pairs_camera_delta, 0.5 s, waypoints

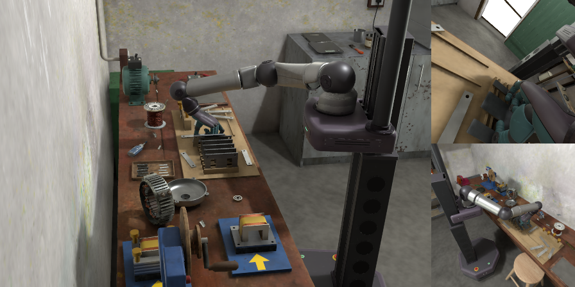R -29 -14 2114, -2 92 40, 100 4 -5, 28, tips 16 17 106, 16 76 107, 6 44 74, -10 40 66, -22 39 60. Base. Camera 994, 2 -89 -46

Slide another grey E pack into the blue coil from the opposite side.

position x=+0 y=+5 z=+1 rotation rx=+0.1 ry=-0.6 rz=+0.2 grip=-5 thumb thumb_x=+1 thumb_y=+5 thumb_z=+0 index index_x=+1 index_y=-5 index_z=+0 middle middle_x=+0 middle_y=+1 middle_z=+0 ring ring_x=+0 ring_y=+0 ring_z=+0 little little_x=+0 little_y=+0 little_z=+0 | base forward=+0 left=+0 turn_left=+0.0
